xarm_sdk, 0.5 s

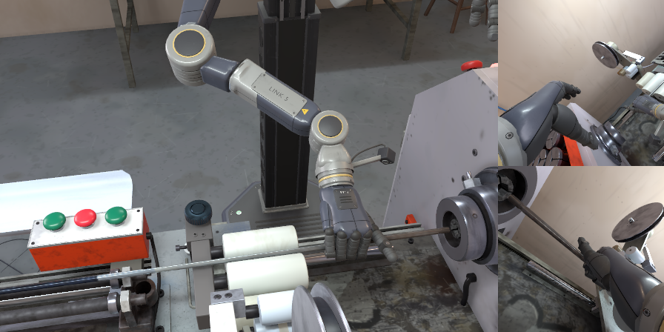R 714 -60 950, 41 -7 -91, 91 2 41, 0, tips 60 100 76, 23 46 56, 5 45 54, -12 41 58, -28 40 74. L 610 117 1324, 28 -9 -96, -91 29 -29, 96, tips 15 12 123, 21 -106 124, 4 -106 125, -13 -107 122, -28 -104 102. Camera 1178 -284 1634, -73 9 -67, 14 99 -3
right.set_servo_cartesian([714.2, -59.6, 950.0, 155.5, 4.2, 89.4])
right.set_gripper_position(0)
right.move_thumb(60.3, 100.0, 76.0)
right.move_index(23.1, 46.4, 56.0)
right.move_middle(5.4, 45.0, 53.6)
right.move_ring(-12.0, 41.4, 57.6)
right.move_little(-27.9, 40.0, 73.5)
left.set_servo_cartesian([610.1, 117.0, 1323.6, -162.8, 0.0, -107.4])
left.set_gripper_position(850)
left.move_thumb(15.1, 12.0, 123.1)
left.move_index(21.1, -105.6, 124.2)
left.move_middle(4.0, -106.2, 125.3)
left.move_ring(-12.5, -106.9, 121.5)
left.move_little(-28.1, -104.4, 102.2)

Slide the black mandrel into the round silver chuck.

right.set_servo_cartesian([713.7, -16.9, 949.6, 155.5, 6.6, 89.4])
right.move_thumb(64.1, 95.9, 79.5)
right.move_index(23.2, 48.4, 55.0)
right.move_middle(5.4, 47.7, 53.0)
right.move_ring(-11.9, 42.5, 54.0)
right.move_little(-27.9, 38.9, 71.2)
left.set_servo_cartesian([610.3, 118.2, 1323.9, -162.8, -0.1, -107.3])
